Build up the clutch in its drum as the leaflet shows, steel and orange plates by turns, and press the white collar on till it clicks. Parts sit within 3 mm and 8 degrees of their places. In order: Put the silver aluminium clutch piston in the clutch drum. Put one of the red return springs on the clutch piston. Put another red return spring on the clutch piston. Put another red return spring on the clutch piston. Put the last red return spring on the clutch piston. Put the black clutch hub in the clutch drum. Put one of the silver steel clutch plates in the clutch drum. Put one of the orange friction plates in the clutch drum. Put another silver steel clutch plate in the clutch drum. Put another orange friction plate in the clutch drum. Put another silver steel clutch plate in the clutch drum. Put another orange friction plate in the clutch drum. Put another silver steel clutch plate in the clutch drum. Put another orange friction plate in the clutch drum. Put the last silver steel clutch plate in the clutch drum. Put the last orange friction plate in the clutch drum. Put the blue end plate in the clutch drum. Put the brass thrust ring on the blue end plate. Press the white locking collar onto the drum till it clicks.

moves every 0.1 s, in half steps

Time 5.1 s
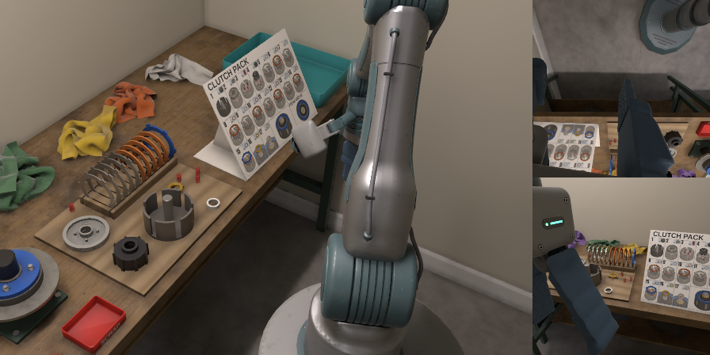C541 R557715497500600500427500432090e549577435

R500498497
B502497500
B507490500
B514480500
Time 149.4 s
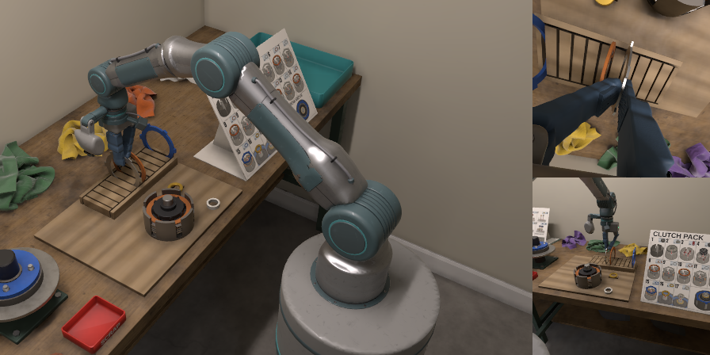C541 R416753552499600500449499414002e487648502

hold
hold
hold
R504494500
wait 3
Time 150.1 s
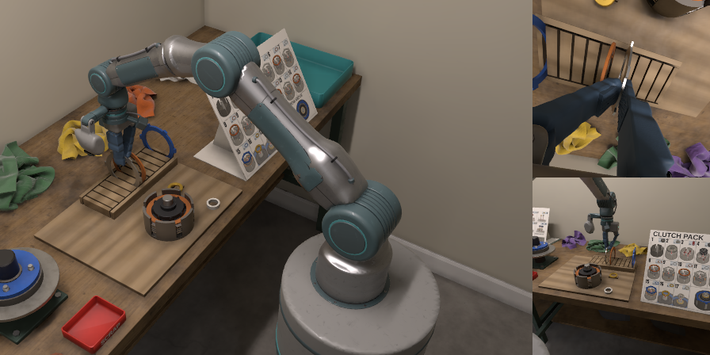C541 R416753552499600500449499414002e487647502

R502482499
R502464499
R504440500
R509428495497502502500
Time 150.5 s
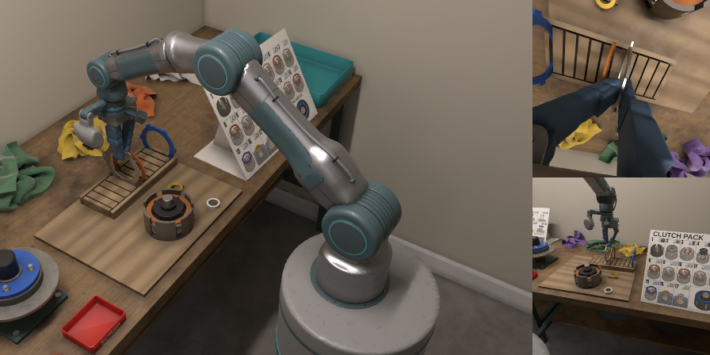C541 R416746552499600500449499414002e489645501

R529440478482508517500
R554466461467516531500
R569482452459520540500
R571490447454520543500
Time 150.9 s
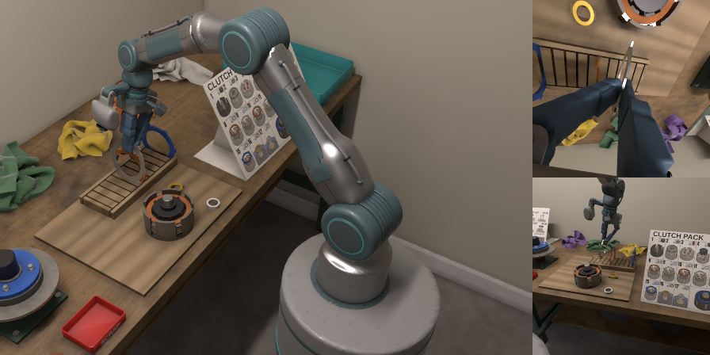C541 R425738545478596481443472422002e503631501

R570492446453522545500
R571492448454522545500
R573490450454522544500
R571492452455522545500
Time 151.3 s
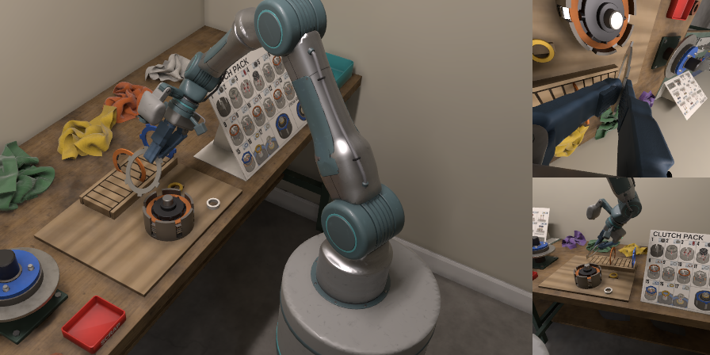C541 R440736533444572459449432448002e518624504

R570500455456522543500
R568512457457520540500
R556532464465516534500
R539548473476512525500
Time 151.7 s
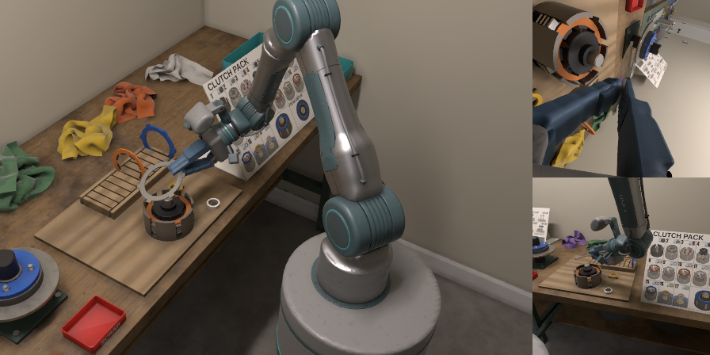C541 R454740524420538453468408479002e525630516

R522548483485506512500
R510536492494502503500
R503516495
R502504497
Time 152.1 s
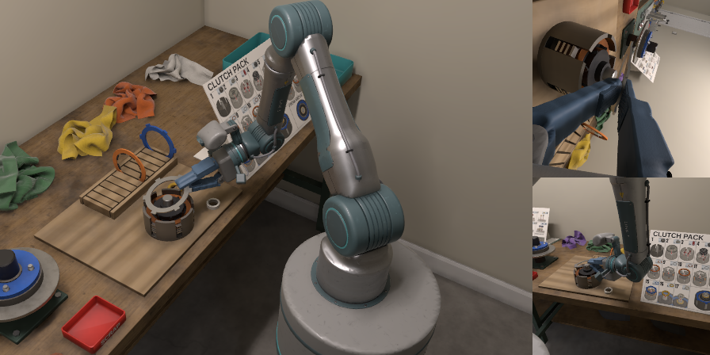C541 R457748523417530453473405486002e524638524

hold
hold
hold
R499496497499500502500
R499504497
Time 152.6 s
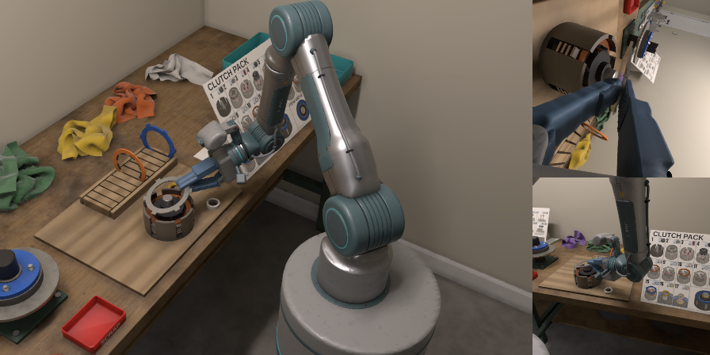C541 R457748522417530453473405486002e524638524

R499518497
R499526497500502500500
R501526498
R501518498500502500510
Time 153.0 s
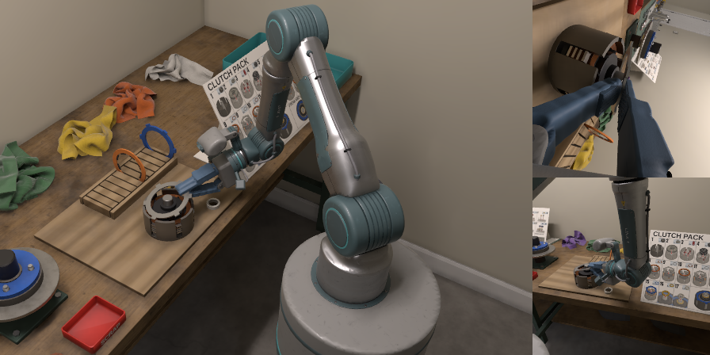C541 R457753522416530454473405487002e522642527

hold
hold
R501498498500500500504
hold
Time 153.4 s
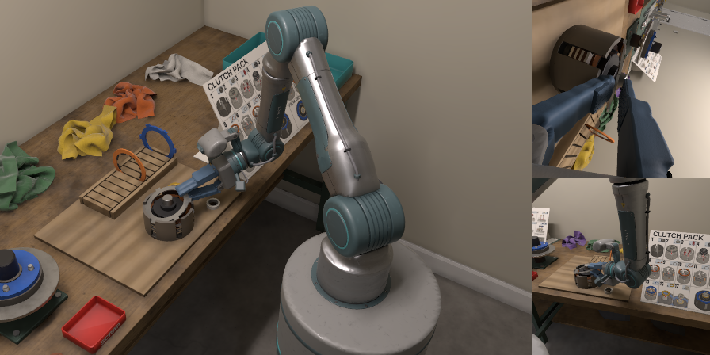C541 R457753522416530454474404487012e522643528

hold
hold
hold
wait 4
R499498497
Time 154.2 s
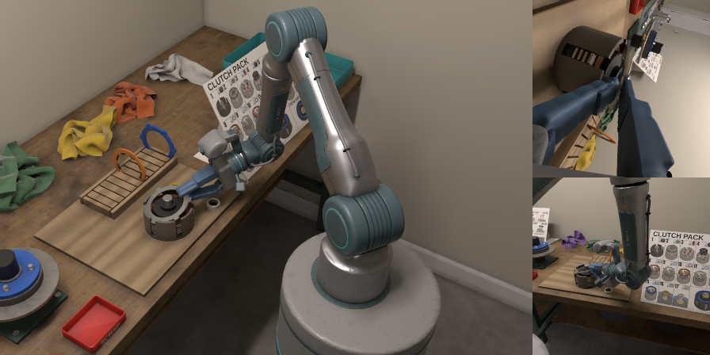C541 R457754522416530454473405487006e522643528

R497498496
hold
hold
hold
R514496503507498492500
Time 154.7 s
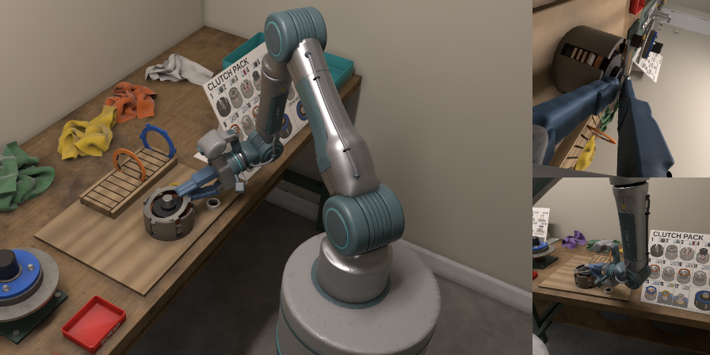C541 R456754522416530454473405487006e521643528

R525492509513498480500
R526482510521498463500
R521476507526500455500
R511470504521500468500
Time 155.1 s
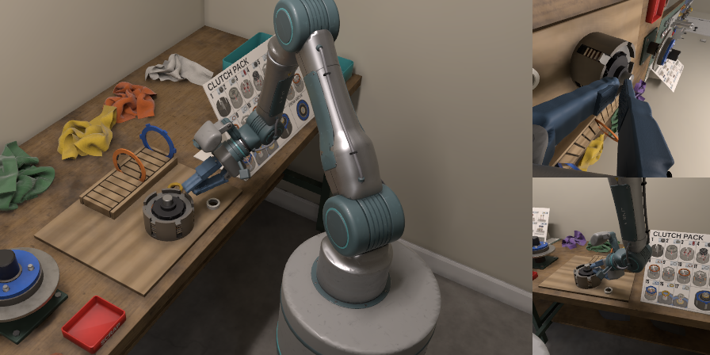C541 R461751525427554459452416474006e526629516

R498466503511498485506
R478458515510492487500
R458450524517486482500
R435462538528480473500
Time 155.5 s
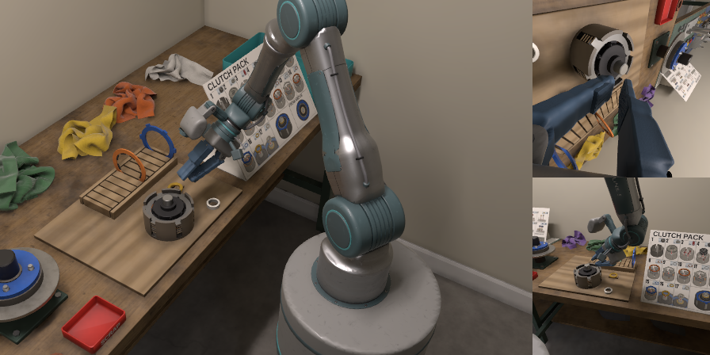C541 R457743528437567462444426463012e526622505

R418482549536474463500
R408496560541470460500
R408502562543470460500
R410504561542472460500
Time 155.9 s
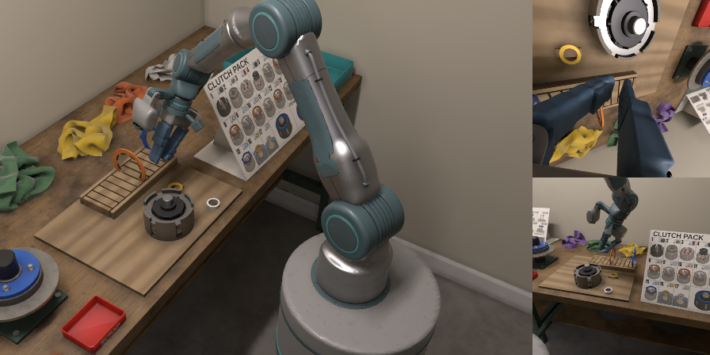C541 R440741539463588471438453437012e512626501

R414504560539474463500
R427504553535478468500
R443508543530482473500
R463512528519486482500
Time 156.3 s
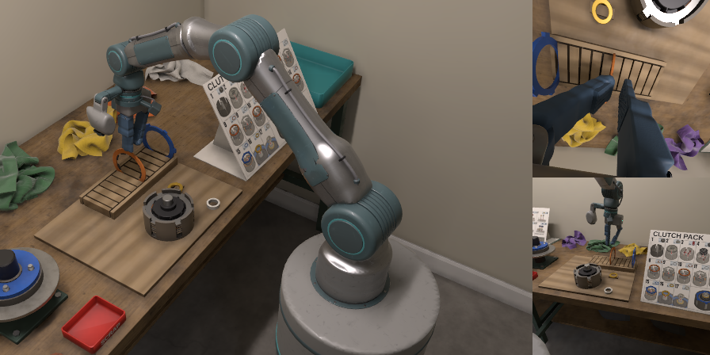C541 R421742553494600495445493416012e494640502

R480516517512492490500
R495508508507496496500
hold
R504498500
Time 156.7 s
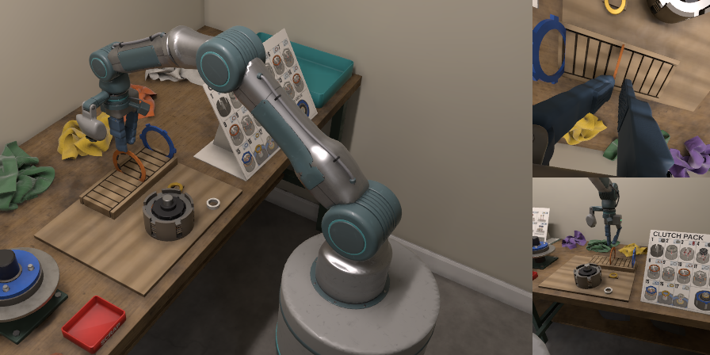C541 R417744555500600500449500414012e490644502

hold
hold
hold
R504498500
hold
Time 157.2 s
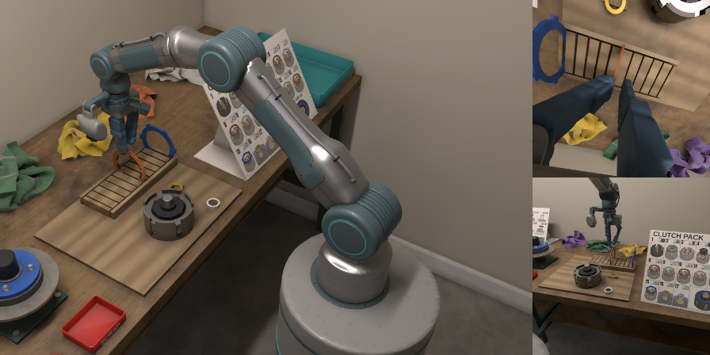C541 R418744555499600500449500414012e490644502

R504498500
hold
hold
R505508504497500499500
R505518509496500498500
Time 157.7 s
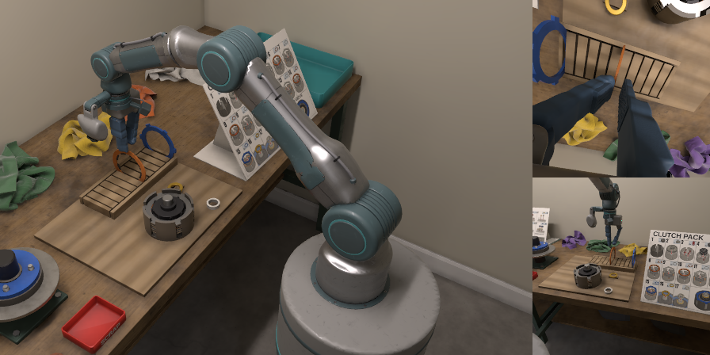C541 R418745556500600500449499414012e490645503

R503528510
R504530507499500498500
R504528502
R503522501
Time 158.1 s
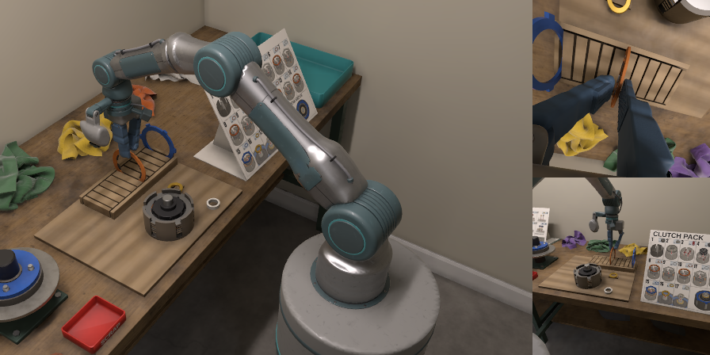C541 R419751557501600498449499414012e488649505

R503512498
hold
hold
R503496501
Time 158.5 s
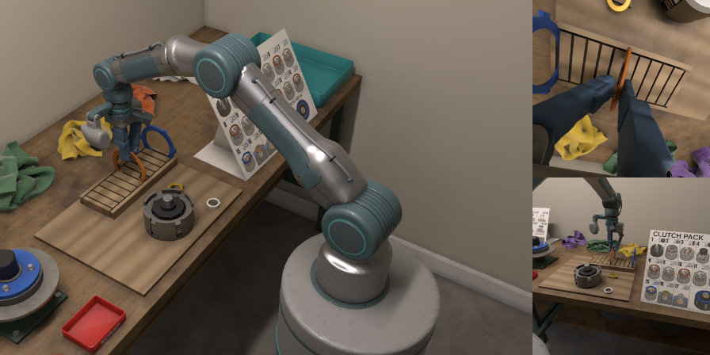C541 R419754557501600498449499414012e488650506

R503496501498500501488
hold
hold
R502498499
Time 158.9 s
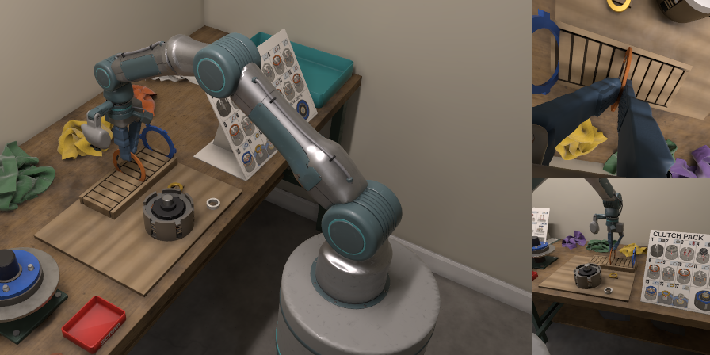C541 R419754557501600497449498414003e488650506

hold
hold
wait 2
R503482501
R503464501
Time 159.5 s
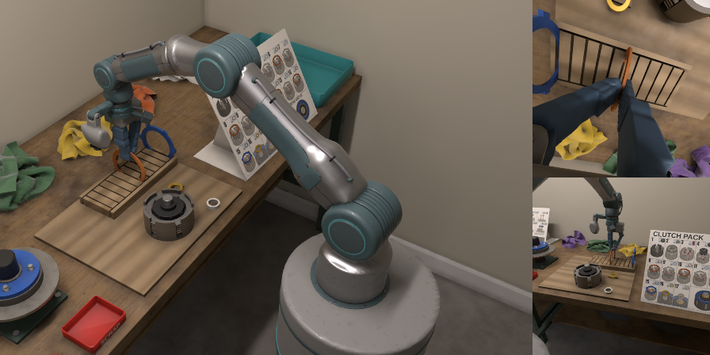C541 R418753558501600497449498414003e488650506

R505438497501502502500
R511424491497504506500
R531440470484512521500
R552468450471522536500
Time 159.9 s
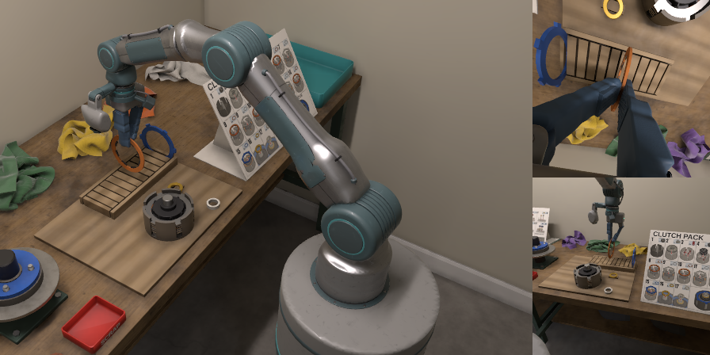C541 R421740555494600493446491417003e495640503

R563484438463528545500
R564490435461530548500
R564492435461532547500
R563490439460532548500
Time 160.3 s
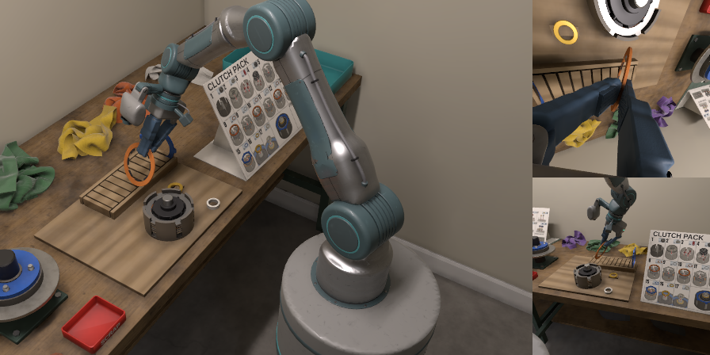C541 R434738541457586474439450438003e514625501

R563490438461532548500
R566492440461532548500
R565498440462530549500
R562508446464530546500
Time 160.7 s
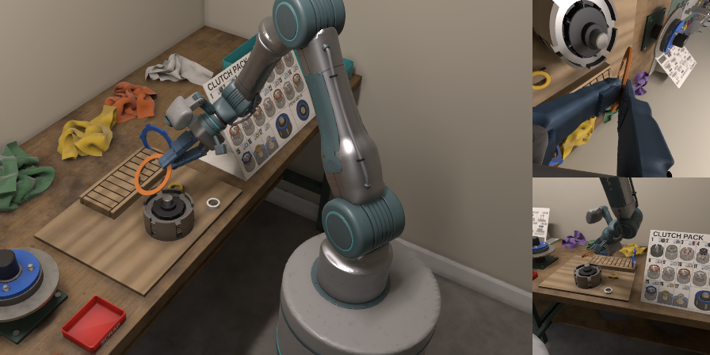C541 R449737528423555468453417471003e526621504

R552530459470526539500
R539546468477518529500
R522546480488510517500
R509536490
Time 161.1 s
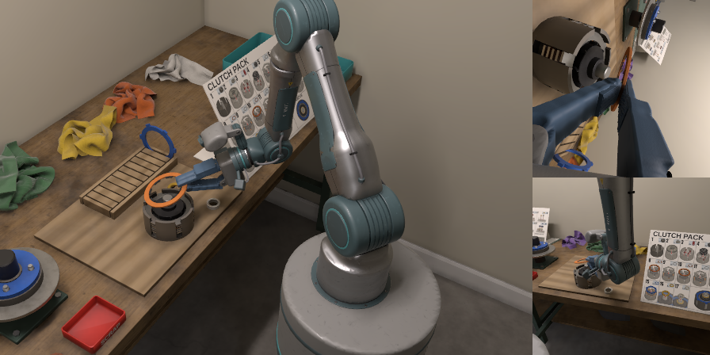C541 R457745521409531474470405492003e525633519

R504518495498500499500
R501504496
R501498496500500500500
hold
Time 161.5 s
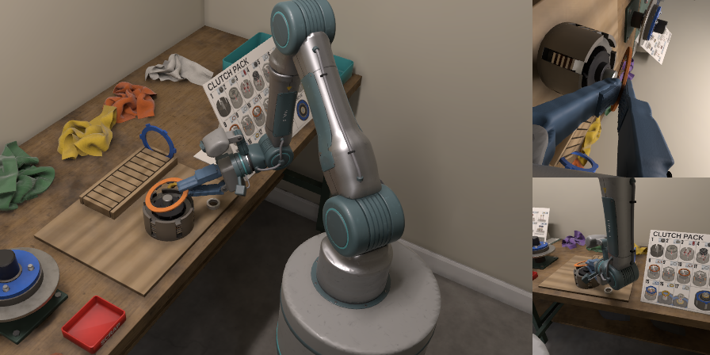C541 R457748521409531473470405493003e524635521

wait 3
R499498498
hold
R499498498
hold
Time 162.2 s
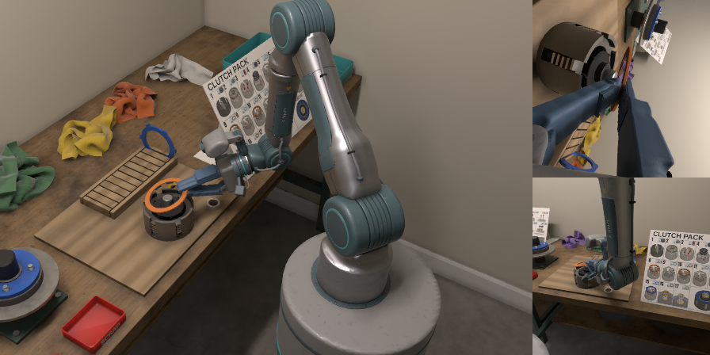C541 R457748520409530473470405493003e524635521

hold
R502510499
R502524499
R502526499
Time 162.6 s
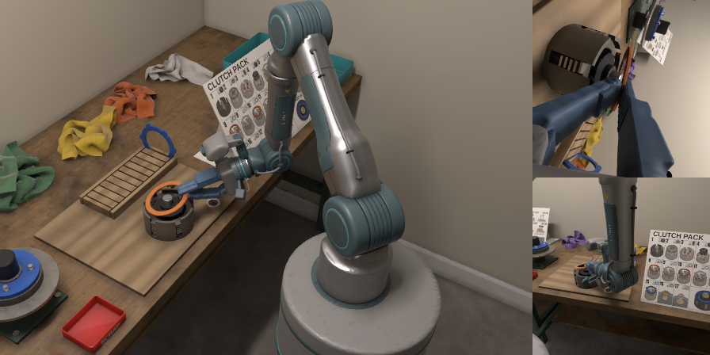C541 R457752521409530473471405493003e523637523

R501522498502500501510
R501512498502500501503
hold
hold
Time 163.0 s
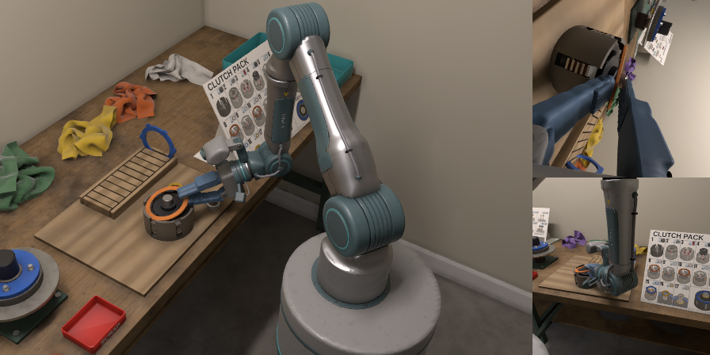C541 R457753520408530473471405492012e522640525

hold
R501498498500500500500
hold
hold
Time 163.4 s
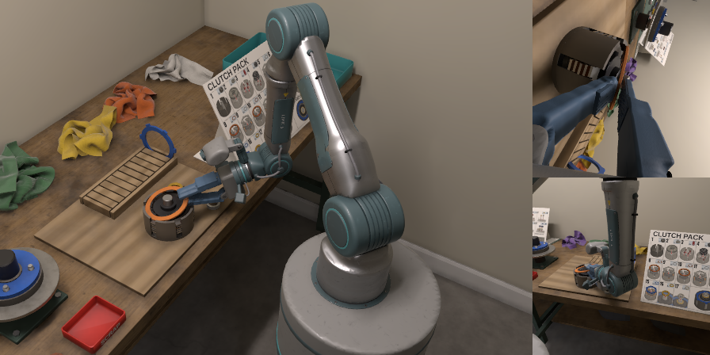C541 R457754520409530473471405492008e522640525

hold
hold
R514496502503500490500
R525492506506500479500
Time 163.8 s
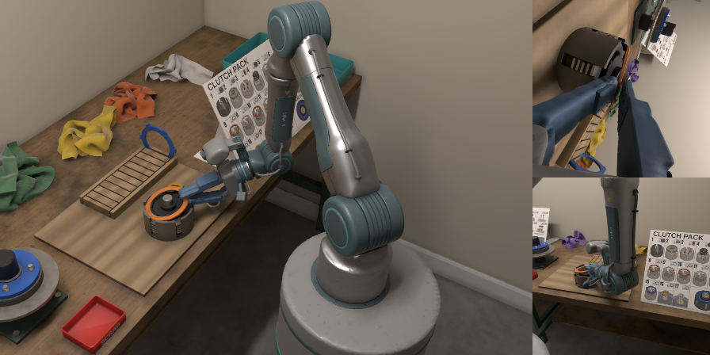C541 R458754521409533474468406491008e523639524

R528482504512500462500
R522476503515500450500
R511472503512500462500
R502470509507498483506
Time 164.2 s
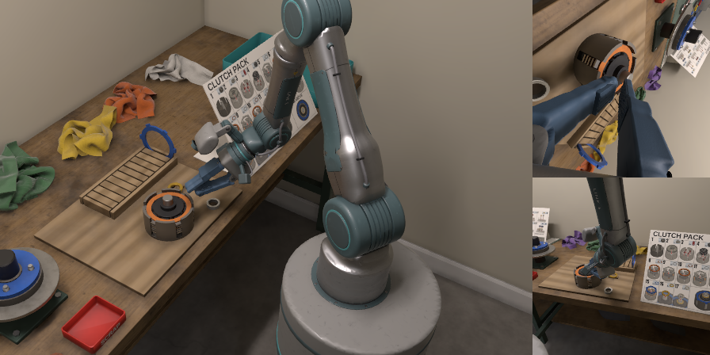C541 R463749522423560478442420484008e529622507

R488468526508490488500
R476468545513482483500
R465476566521474475500
R457490584525470467500
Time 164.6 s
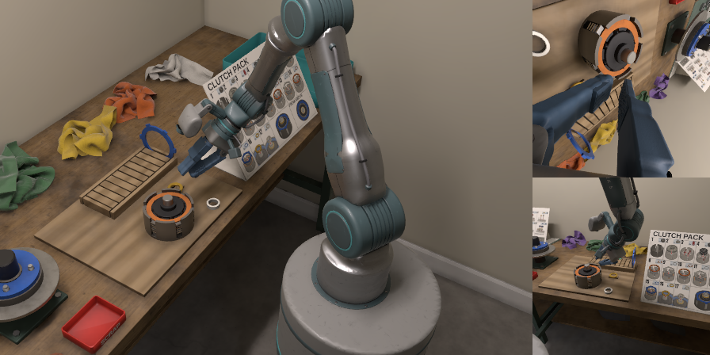C541 R457743535437574475435432465014e528619502

R452498597530468463500
R451502601530466464500
R453502603530466462500
R455502603530468462500
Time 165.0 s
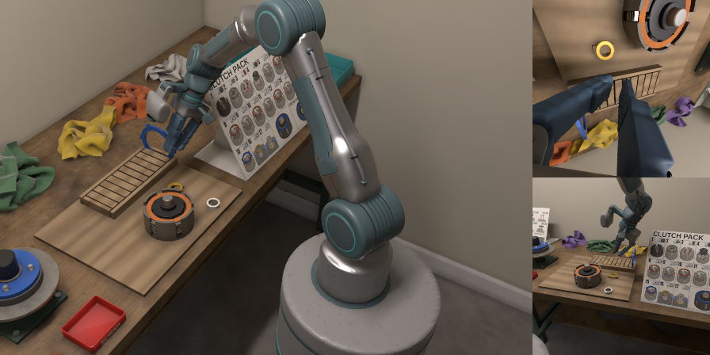C541 R446744558467592480433462436014e517627507

R454502600531468463500
R458502595531468466500
R463500582524472470500
R472500565520478477500
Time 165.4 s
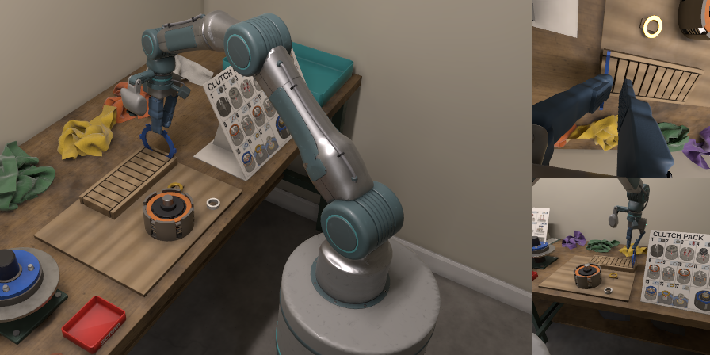C541 R437744578493600494443491418014e502642514

R481500546514484482500
R489498527510490489500
R496498512
hold
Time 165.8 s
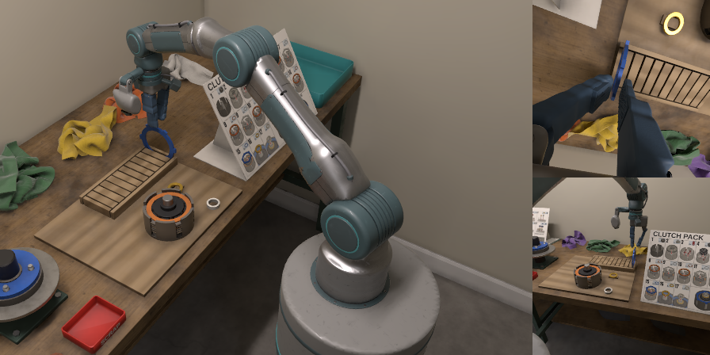C541 R434744583500600500448500414014e497651517

hold
hold
R503510498
R502522499500498500500
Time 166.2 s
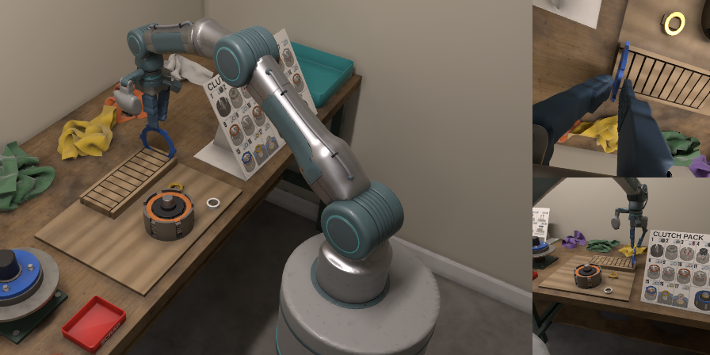C541 R434746583500600500449500414014e497651517

R502530499
R502532499
R503528498
R502520499
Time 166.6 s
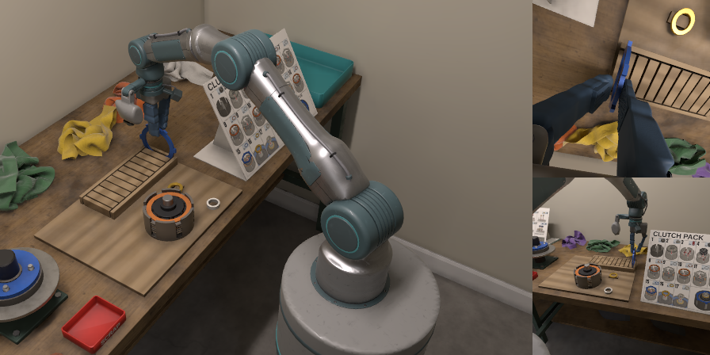C541 R434753583500600500449500414014e496653518

R502510499
R503502501
hold
R504498500500500500486
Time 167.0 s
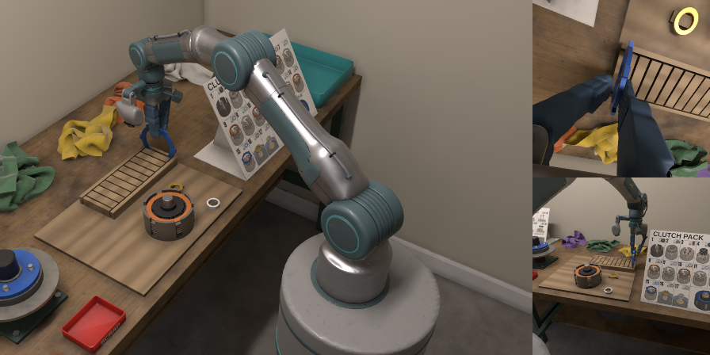C541 R435754584500600500449500414014e495654519

hold
hold
hold
hold
hold
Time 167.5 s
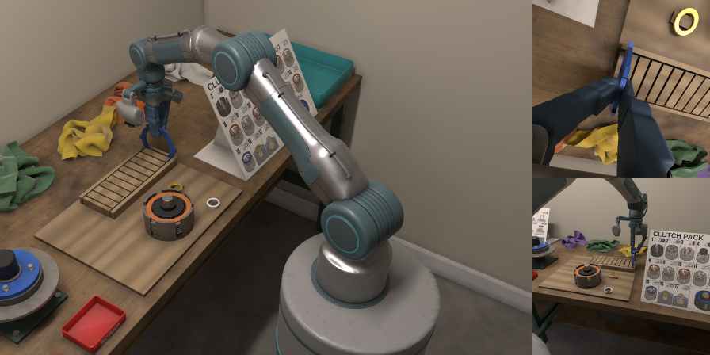C541 R435754584500600500449500414006e496654519

R501482497
R501464497
R502436496499500503500
R507422489496502505500
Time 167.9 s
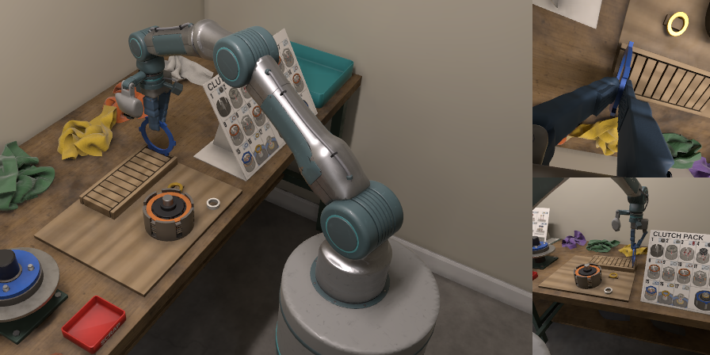C541 R435745583499600499449498414006e497651517

R518438455482508517500
R528466418468516533500
R534482399458520542500
R537488393454520546500
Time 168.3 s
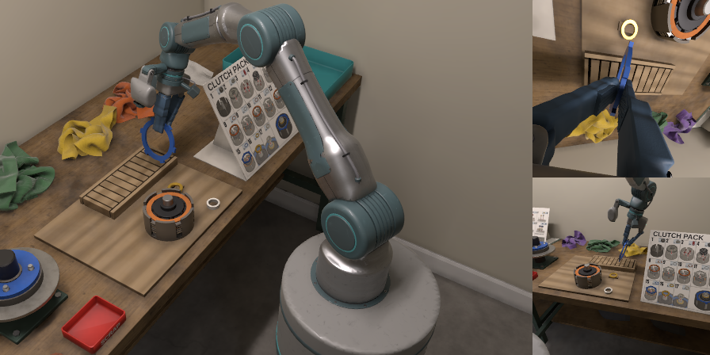C541 R440738566473594477444465425006e509637513

R538494393453520544500
R537492393453522543500
R537490394452522546500
R538490397452522545500
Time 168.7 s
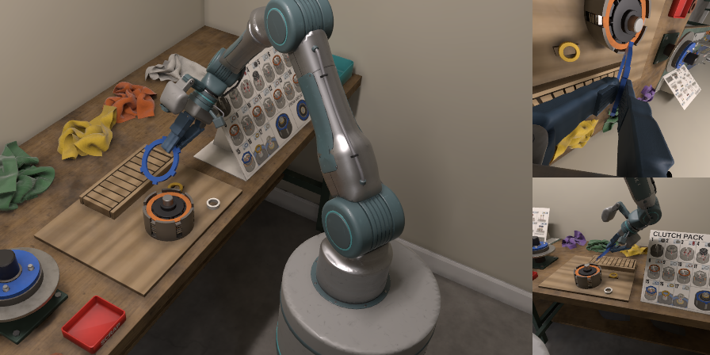C541 R448737543439567457452426453006e521628511

R538494397454520545500
R537504404458520543500
R531524421464516536500
R523542443473512526500
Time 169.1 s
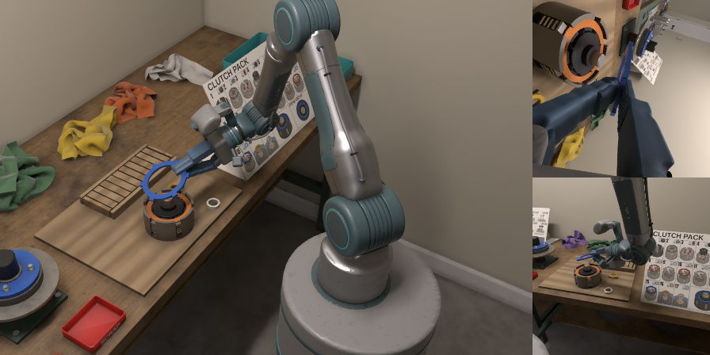C541 R455739526419536453470407479006e525631518

R514546466483506516500
R507536483
R502518492497500501500
hold
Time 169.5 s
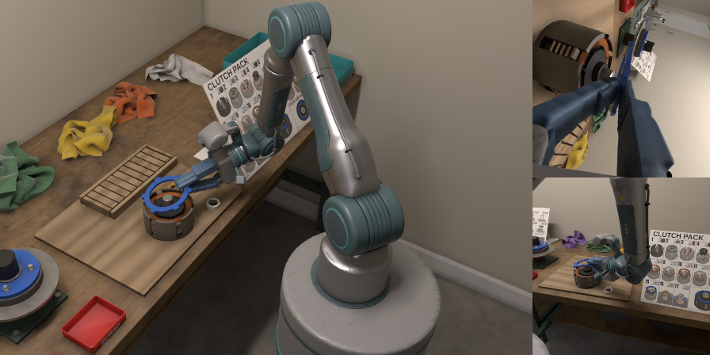C541 R456747522416527453476404488006e523639525

hold
hold
R501510498
R500524500
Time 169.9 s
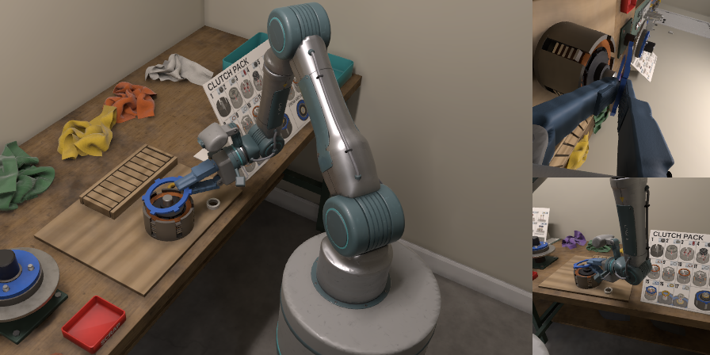C541 R456749522416527453476404487006e523640526

R500526500
R501522498500500500510
R502510497500500500504
hold
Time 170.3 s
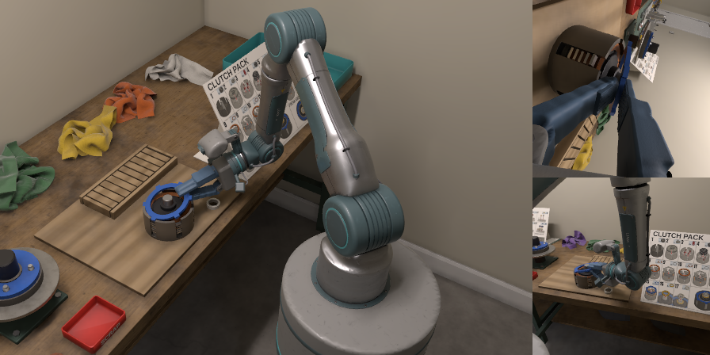C541 R456753522416527453476404488010e521644529

hold
hold
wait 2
R513498505507500488500
R525496512515500474500
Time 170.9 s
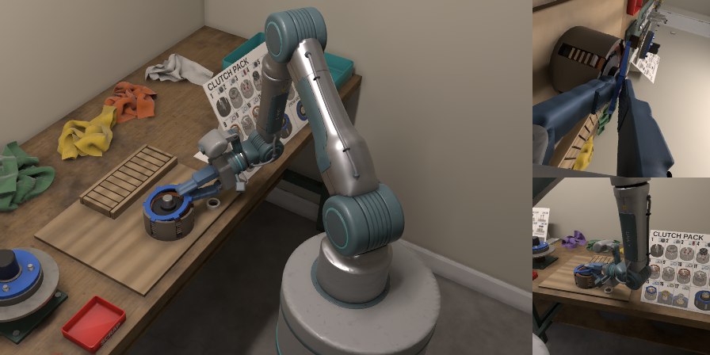C541 R457753523417530453473405486011e522642528

R528484511523500460500
R523478508528500451500
R508484509522504462500
R495494513509508475540
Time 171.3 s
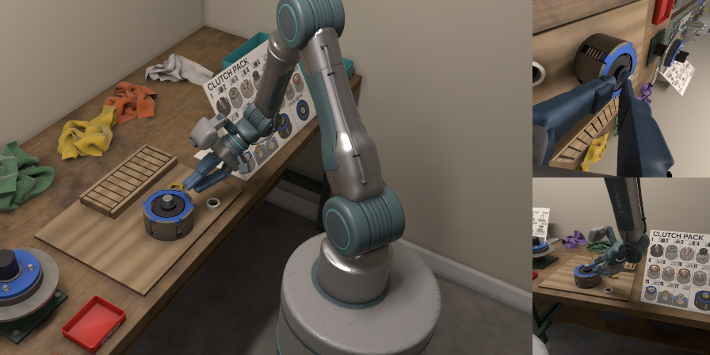C541 R462750525430560462446420472010e527626512

R483502523504516477540
R477504531505522469540
R471504537506528459534
R468502545510534452500
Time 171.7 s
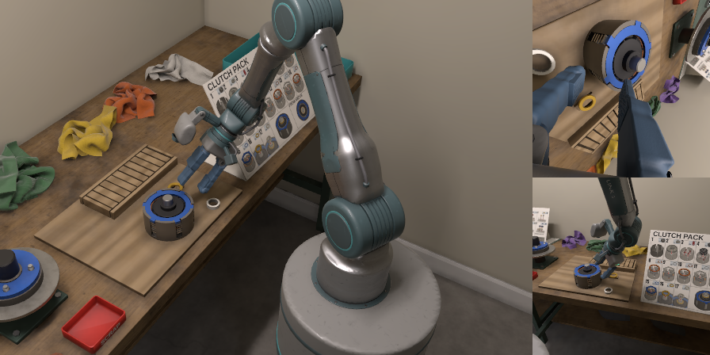C541 R457751532441577474426436480052e524622505

R469502546508534452500
R472502542508532455500
R475506542509532457500
R474512541510532457500
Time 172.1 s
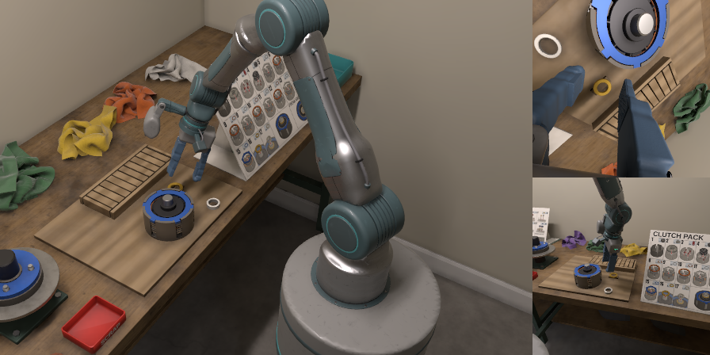C541 R450752542467594490406466497052e516623499

R477522541509532457500
R480542538510530462500
R486558531508524469500
R494554517504514483500
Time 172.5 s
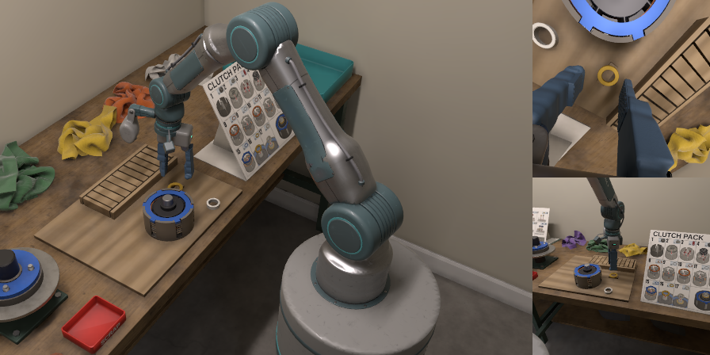C541 R445761550493600499402493516052e503633502

R501538506503506493500
R504516499
hold
hold
